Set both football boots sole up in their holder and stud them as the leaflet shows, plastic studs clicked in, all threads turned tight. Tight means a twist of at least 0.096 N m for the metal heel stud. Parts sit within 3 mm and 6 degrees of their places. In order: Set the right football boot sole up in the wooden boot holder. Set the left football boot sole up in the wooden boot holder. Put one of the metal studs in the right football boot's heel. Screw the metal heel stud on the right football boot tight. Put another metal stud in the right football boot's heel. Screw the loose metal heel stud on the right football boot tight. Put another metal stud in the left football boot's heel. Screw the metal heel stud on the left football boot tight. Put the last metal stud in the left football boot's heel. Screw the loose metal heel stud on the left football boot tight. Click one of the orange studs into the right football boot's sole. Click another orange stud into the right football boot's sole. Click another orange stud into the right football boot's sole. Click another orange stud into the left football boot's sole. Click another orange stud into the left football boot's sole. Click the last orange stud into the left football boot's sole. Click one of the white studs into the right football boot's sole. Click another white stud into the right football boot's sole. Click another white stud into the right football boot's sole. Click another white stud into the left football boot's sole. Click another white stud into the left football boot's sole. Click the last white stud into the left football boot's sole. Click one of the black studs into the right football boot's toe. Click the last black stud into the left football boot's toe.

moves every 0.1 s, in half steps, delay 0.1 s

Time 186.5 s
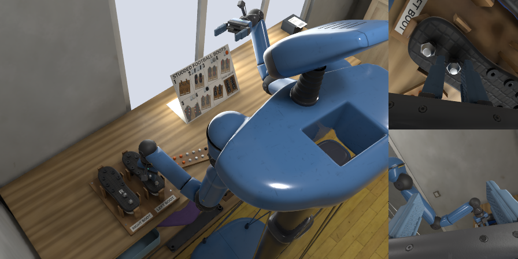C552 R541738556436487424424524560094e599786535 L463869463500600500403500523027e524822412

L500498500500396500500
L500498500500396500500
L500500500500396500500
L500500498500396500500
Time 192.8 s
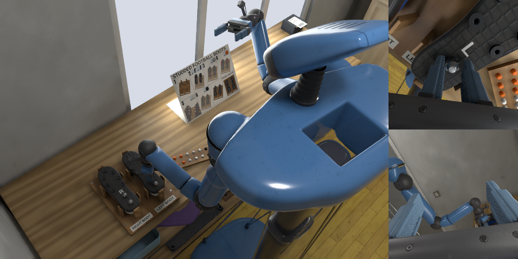C552 R541738556436487424424524560094e599786535 L463869463500600500516500599025e524822412

L502480500
L506472503500502500500
L513468510
L523468522500502500500
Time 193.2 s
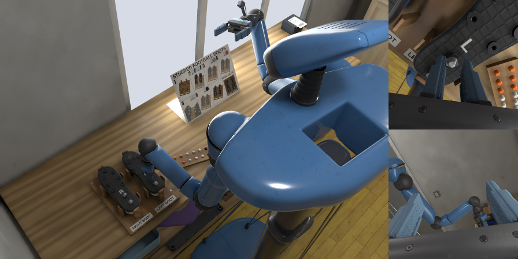C552 R541738556436487424424524560094e599786535 L463865463500600500517500599025e523822412

L535476535500504500500
L550488548500506500500
L558502557500506500500
L562516560500506500500
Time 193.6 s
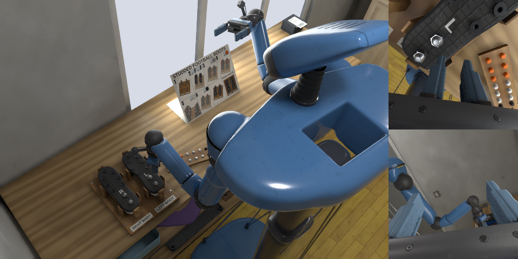C552 R541738556436487424424524560094e599786535 L471860470500600500520500598025e524822414

L562530560500506500500
L560542559502506498500
L558550557502506498500
L557556555502506500500
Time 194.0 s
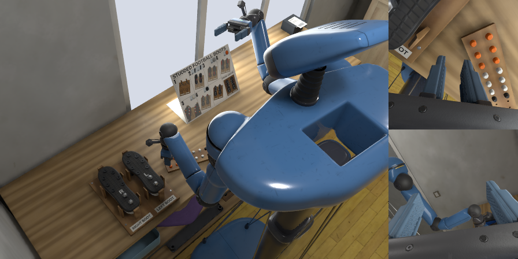C552 R541738556436487424424524560094e599786535 L485866484499600500525500597025e526821416

L553558552502506500500
L550560548500506498500
L541556540500504498500
L530550531502504500500
